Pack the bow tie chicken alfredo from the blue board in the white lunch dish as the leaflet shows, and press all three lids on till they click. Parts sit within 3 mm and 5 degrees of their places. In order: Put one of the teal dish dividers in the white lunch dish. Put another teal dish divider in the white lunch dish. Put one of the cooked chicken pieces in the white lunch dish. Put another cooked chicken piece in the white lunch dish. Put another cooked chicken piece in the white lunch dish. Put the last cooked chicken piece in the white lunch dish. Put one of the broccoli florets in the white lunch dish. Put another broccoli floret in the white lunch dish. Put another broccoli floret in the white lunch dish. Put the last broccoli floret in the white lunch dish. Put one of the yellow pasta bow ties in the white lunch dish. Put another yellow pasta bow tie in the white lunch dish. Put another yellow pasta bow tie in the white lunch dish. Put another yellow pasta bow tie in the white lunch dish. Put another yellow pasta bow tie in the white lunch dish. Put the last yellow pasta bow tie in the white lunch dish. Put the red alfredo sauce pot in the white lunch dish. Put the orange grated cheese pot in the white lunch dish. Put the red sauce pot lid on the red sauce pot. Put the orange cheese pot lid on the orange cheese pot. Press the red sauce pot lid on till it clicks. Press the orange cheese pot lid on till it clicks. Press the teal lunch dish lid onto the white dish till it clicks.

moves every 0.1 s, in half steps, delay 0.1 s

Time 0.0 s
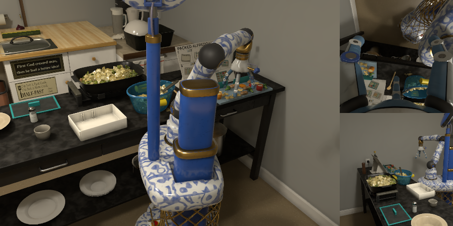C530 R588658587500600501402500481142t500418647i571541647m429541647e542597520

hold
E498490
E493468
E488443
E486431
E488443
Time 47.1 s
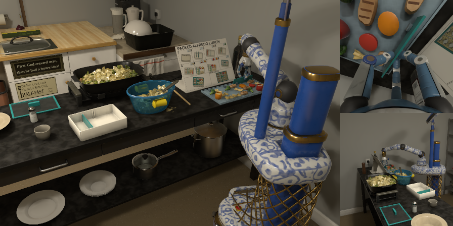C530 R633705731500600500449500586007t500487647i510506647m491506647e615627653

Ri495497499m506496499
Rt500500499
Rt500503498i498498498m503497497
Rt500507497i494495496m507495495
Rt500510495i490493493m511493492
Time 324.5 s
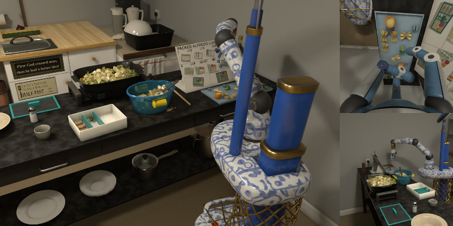C530 R591669684500600500495500600046t500528603i528516647m472516647e569605606

hold
hold
R512528514496520500500
R526558528490542500500
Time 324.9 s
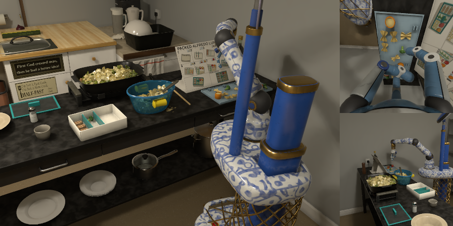C530 R592673686500600498504502600046t500528603i528516647m472516647e569607608

R534576538486558502500
R536576538486568504500
R536576538488572506500
R536576538490568506500
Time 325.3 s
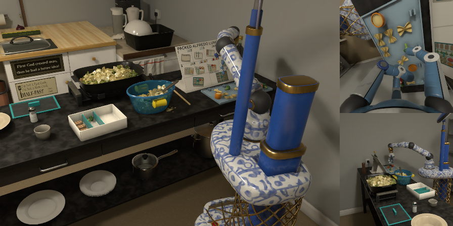C530 R599687693495599489545512589046t500528603i528516647m472516647e576621623

R530564530492552506500e538558544
R522546522496534506500
R510524512
hold
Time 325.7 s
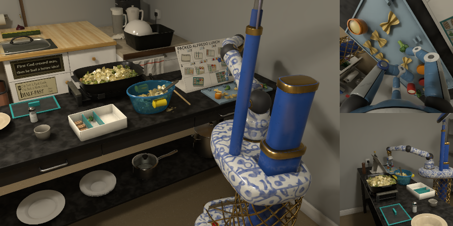C530 R603698698488598487566518573046t500528603i528516647m472516647e583630630

R500498500502502500500
hold
R500500500500500500500
R500500500
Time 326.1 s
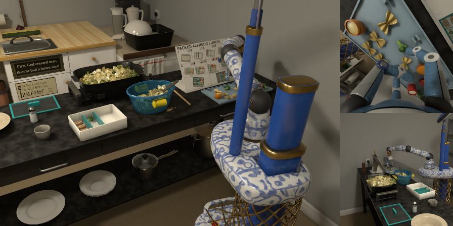C530 R603697698488598487567518572046t500528603i528516647m472516647e583630630

hold
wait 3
R502498500
hold
hold
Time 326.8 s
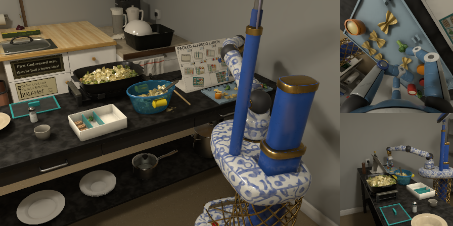C530 R603697698488598487567518572046t500528603i528516647m472516647e583630630

R500500500
hold
R498504500t500500499
R488522504500496500500
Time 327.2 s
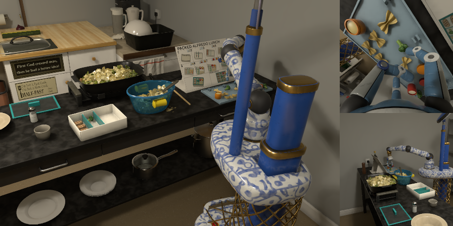C530 R603698698488598487567518572046t500528602i528516647m472516647e583630630

R478542506500494500500t500500501
R482544504t500500501
R494536500
R502526496
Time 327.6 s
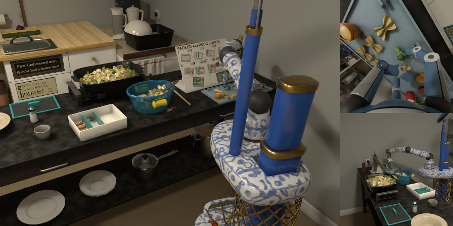C530 R600706699488598487565518574046t500528603i528516647m472516647e581634631

R504520494t500500499
R504514492
R504510492
R504506494
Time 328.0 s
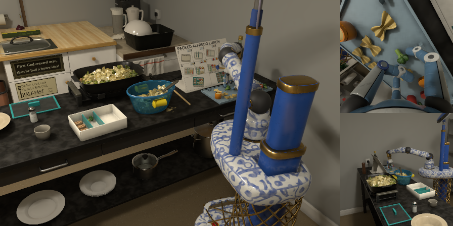C530 R601710697488598487565518574046t500528602i528516647m472516647e580634630

R502502498
hold
hold
hold
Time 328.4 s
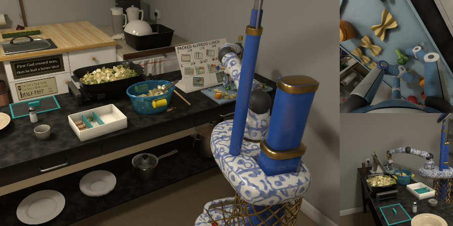C530 R601710697488598487565518574046t500528602i528516647m472516647e580634630

Ri497498501m503498501
hold
Rm503498501
Ri496498500m503498501
Ri496498500m504498500
Ri495498500m504497500
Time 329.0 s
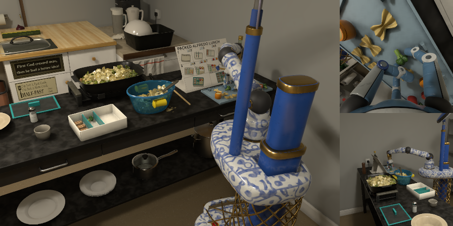C530 R601710697488598487565518574040t500528602i524514648m476514648e580634630

Ri495497499m505497499
Ri495497499m505497499
Ri494498499m505498499
hold
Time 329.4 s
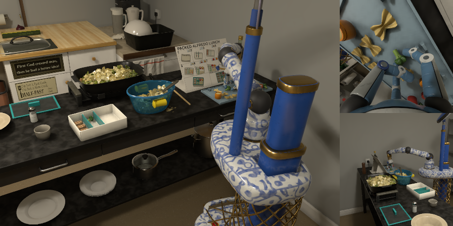C530 R601710697488598487565518574036t500528602i522511648m478511648e580634630

Ri495500499m505499499
hold
R500494500
R498470498
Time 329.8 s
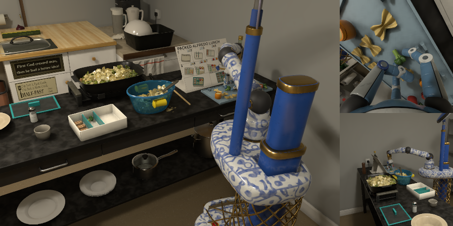C530 R601710697488598487565518574035t500528602i521511648m478511649e580634630

R496442496e498476490
R490420490500506500500e492466482
R486412482500512500500e488456476
R480410476500516500500e484450470
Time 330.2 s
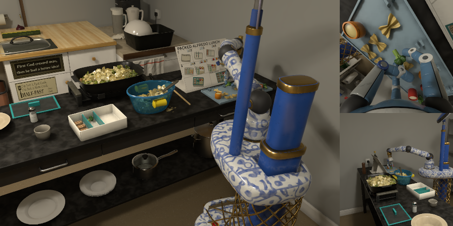C530 R600697696488598487567517572036t500528602i521511648m478511649e578627627

R478410472500518500500e484450466
R476412472498520500500e486454466
R476412470498520500500e490456466
R478416472498518500500e492460468
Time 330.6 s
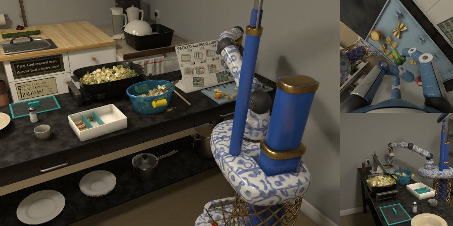C530 R595678690487599490576517562036t500528602i521511648m478511649e575616619

R480420474498514500500e494466470
R482438480498510500500e498476480
R488460486498506500500
R494480494
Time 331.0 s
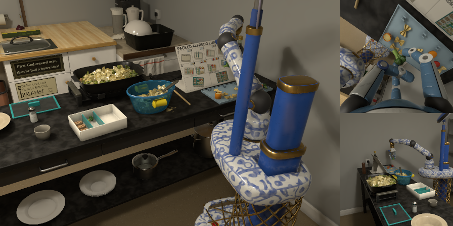C530 R591663685486599491582517555036t500528602i521511648m478511649e574610614

hold
hold
hold
hold
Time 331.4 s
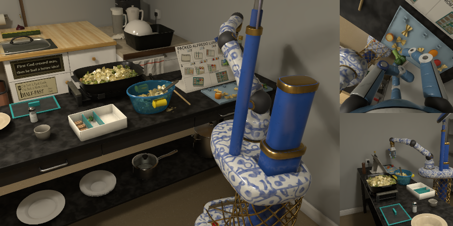C530 R591662684486598490582517554036t500528602i521511648m478511649e575610614

B500502502
B501507509
B502516519
B503525530
B504533540
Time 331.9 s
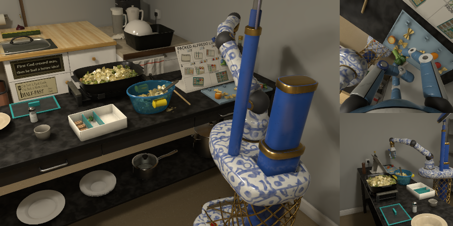C530 R581662683486598489580518557035t500528602i521511648m478511649e565610611

B505540549
B505546556
B505552563
B505557568
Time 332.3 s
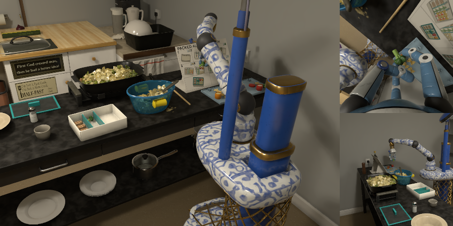C530 R536662672488598487569518570036t500528602i521511648m478511649e535610600

B505561573
B505562575
B505561574
B505562574
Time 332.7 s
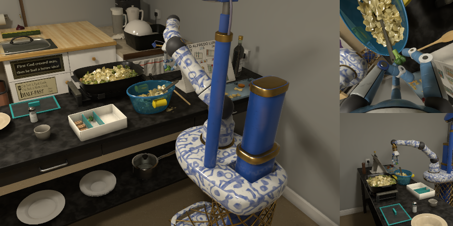C530 R490662651491598485554518582036t500528602i521511648m478511649e499610577

B505559571
B505557568
B505551562
B505545555
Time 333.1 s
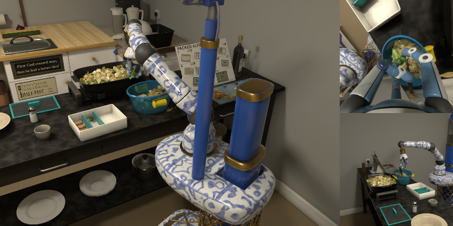C530 R446662619494598484537517591036t500528602i521511648m478511649e470610549

B504538547
B503531537
B503523528
B502514517
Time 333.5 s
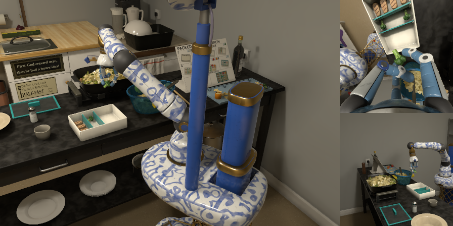C530 R422662595496599483524517595036t500528602i521511648m478511649e457610531

hold
hold
hold
hold
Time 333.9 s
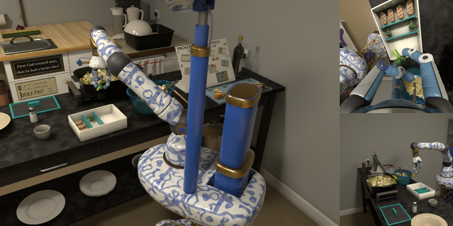C530 R419662591497598483523517596036t500528602i521511648m478511649e455610529

hold
hold
R489524495507506496500
R474550489515514490500
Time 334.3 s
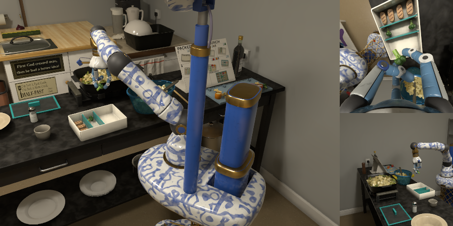C530 R419662592497599483523517596036t500528602i521511648m478511649e455611528

R464568483524522484500
R461574483528526479500
R460576484529528475500
R459578486529530472500e451578459
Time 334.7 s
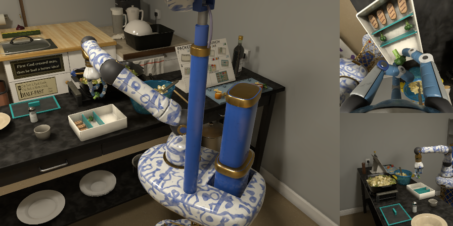C530 R412677589508600500539497592035t500528602i521511648m478511649e446620518

R460576484528528474500e454584473
R464572485522524477500e464580491
R471556489515516484500e476564502
R480538495510510490500
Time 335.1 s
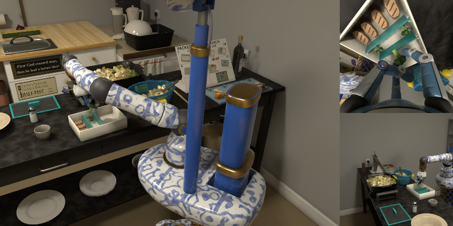C530 R404692586527595513553474580036t500528602i521511648m478511649e439636515

R491518495
R499506499
R500500500
hold
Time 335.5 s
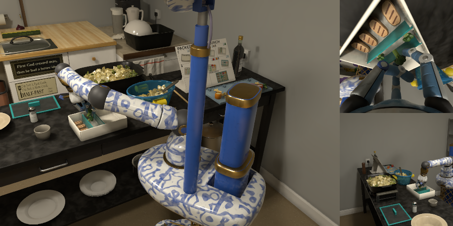C530 R402696585530594515555470578036t500528602i521511648m478511649e438639515

hold
hold
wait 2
R499498499
hold
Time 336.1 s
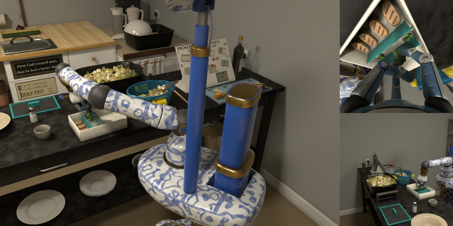C530 R402696585530594515555470578035t500528602i521511648m478511649e438638515

hold
hold
R501530499506504494500
R501556499511506491500
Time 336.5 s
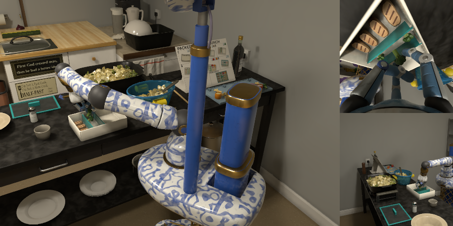C530 R402698585531594516555468577036t500528602i521511648m478511649e437640515

R499558499510504493500
R499540499
R499528499
R499522499
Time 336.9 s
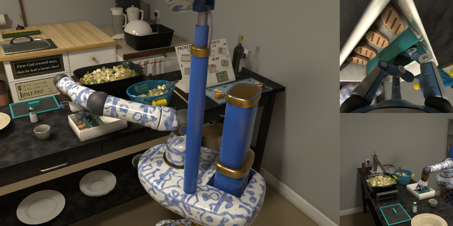C530 R402708585535592519555463575036t500528602i521511648m478511649e436646513

R499512499
hold
hold
hold
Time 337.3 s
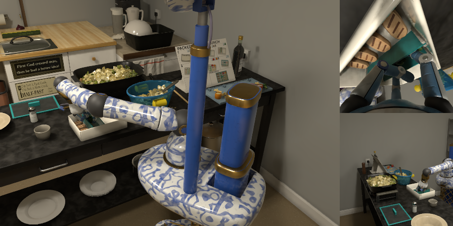C530 R402709585535592520555463575036t500528602i521511648m478511649e436646513

Ri499500500m498501500
Ri499500500m496502500
Ri499500500m496503500
hold
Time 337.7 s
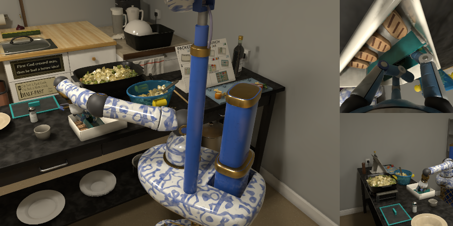C530 R402709585535592520555463575038t500528602i521511648m474513649e436646513

Ri500500499m501500500
Ri501500500m502499500
hold
hold
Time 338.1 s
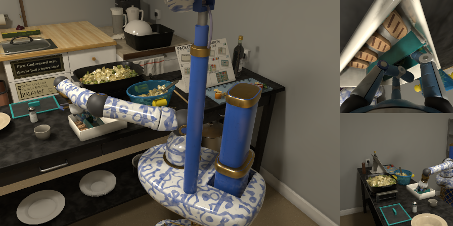C530 R402709585535592520555463575038t500528602i521511648m475513649e436646513

Rm501499500
hold
hold
R501474501
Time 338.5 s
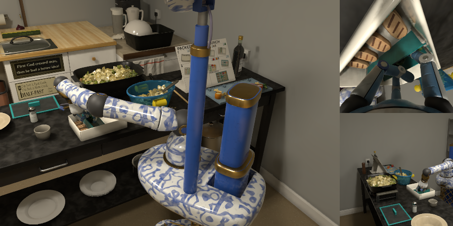C530 R402709585535592520555463575038t500528602i522511648m475513649e436646513

R506448500499500501500
R524438501492502517500e511444483
R542444502484504532500
R555460503478504540500
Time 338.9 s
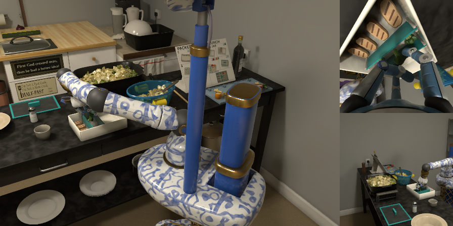C530 R406698585524596514560474576038t500528602i522511648m475512649e438635510

R557480501477502539500
R548490502482502530500
R535494500489502520500
R518498501
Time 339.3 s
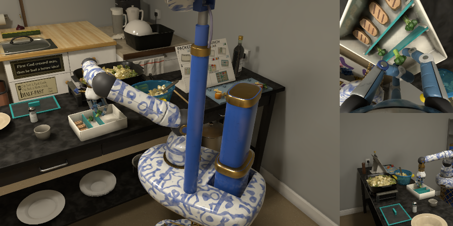C530 R416695585500600500564500576038t500528602i522511648m475513649e445621510

hold
R500500500
R500498500500500500500
hold
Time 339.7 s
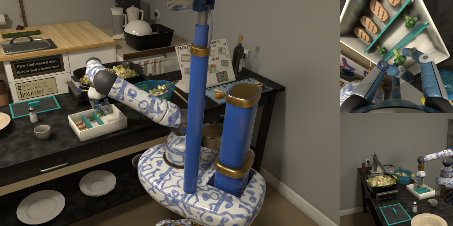C530 R416695585500600500564500576038t500528602i522511648m475513649e445620510

hold
hold
Ri491497498m511495498
hold
Ri488496497m515494497
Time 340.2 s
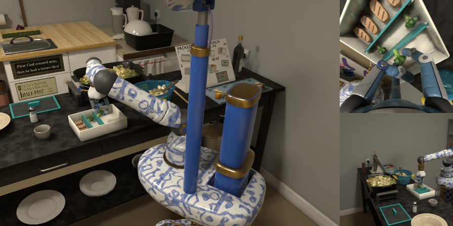C530 R416695585500600500564500576034t500528602i521509648m478510649e445620510

Ri484495495m517495495
Rm516497495
Ri483497495
Ri484499495
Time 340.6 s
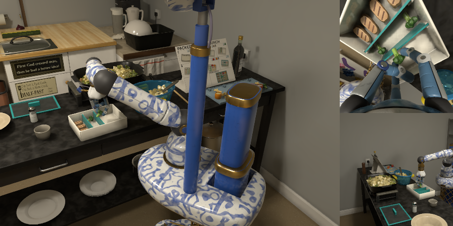C530 R416695585500600500564500576032t500528602i520507649m479509649e445620510

hold
hold
R483496483502504480500
R465492470505508460500
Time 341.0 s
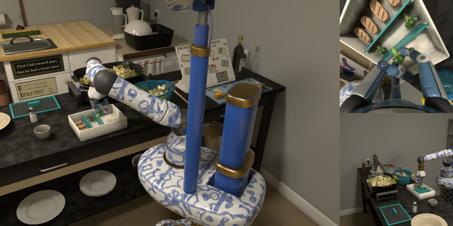C530 R416695584505600501565496576032t500528602i520507649m479509649e444622509

R458496466504508455500e469568507
R468500475503506465500e475560518
R483500486499504480500
R494500494
